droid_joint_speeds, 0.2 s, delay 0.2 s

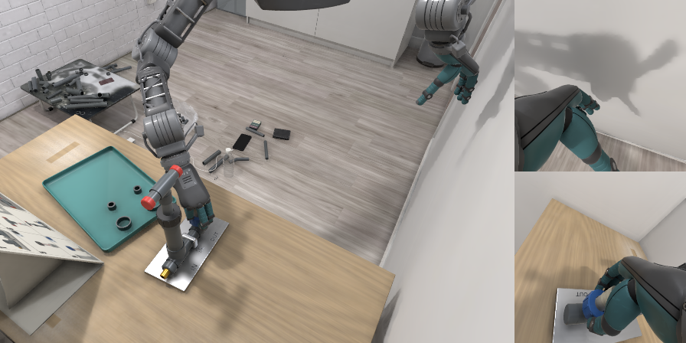R joints 6 44 -1 89 54 -59 -18, 540 -454 76, -1 -1 -100, 96 27 -1, 40, tips 15 19 124, 24 74 125, 7 74 125, -10 41 59. L joints 114 16 -119 85 98 -100 145, 556 128 316, -3 -6 -100, -8 -100 6, 96, tips 15 12 123, 21 -106 124, 4 -106 125, -13 -107 122. Torso joints 385. Base. Camera 1077 -514 766, -66 25 -71, 31 95 5

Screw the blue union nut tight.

[0.07, -0.29, 0.00, 0.12, -0.93, -0.39, 1.07, 0.74, 0.000, 0.000, 0.000, 0.000, 0.000, 0.000, 0.000, 0.000, 0.000, 0.000, 0.004, -0.008, 0.00, -0.01, 0.00, 0.00, 0.00, 0.00, 0.00, 0.00, 0.000, 0.000, 0.000, 0.000, 0.000, 0.000, 0.000, 0.000, 0.000, 0.000, 0.000, 0.000, 0.000, 0.000, 0.000, 0.00]
